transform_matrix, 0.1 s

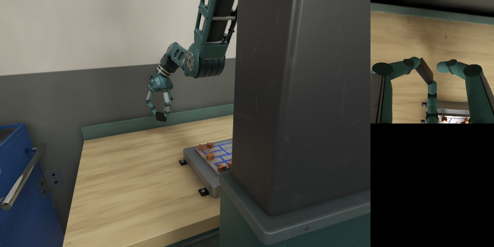R 544 95 105, 0 0 -100, -34 -94 0, 41, tips 0 -34 152, 16 9 148, -30 17 152. Base. Camera -297 224 366, 90 -24 -36, -27 -96 -5
matrix: 0.942 -0.336 -0.001 0.544 -0.336 -0.942 0.000 0.095 -0.001 0.000 -1.000 0.105; gripper: 0.041; thumb: 0.000 -0.034 0.152; index: 0.016 0.009 0.148; middle: -0.030 0.017 0.152
base: 0.000 0.000 0.000

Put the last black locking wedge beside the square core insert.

matrix: 0.942 -0.336 -0.005 0.544 -0.336 -0.942 0.000 0.095 -0.004 0.001 -1.000 0.124; gripper: 0.026; thumb: 0.000 -0.022 0.149; index: 0.016 0.009 0.147; middle: -0.015 0.008 0.147
